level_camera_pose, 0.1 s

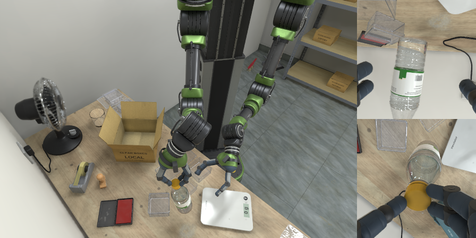R -16 711 382, 4 99 -15, 98 -1 22, 22, tips 0 -20 144, 12 19 146, -12 19 147. L 116 850 454, -70 47 -54, 61 0 -79, 100, tips 0 59 145, 12 -58 147, -12 -58 147. Camera 1867, 0 72 69, 100 1 0
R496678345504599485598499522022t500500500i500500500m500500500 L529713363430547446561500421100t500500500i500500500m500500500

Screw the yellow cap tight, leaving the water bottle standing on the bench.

R482677348505599488598498520007t500525489i500479490m500476489 L529713364430547446561500421100t500501500
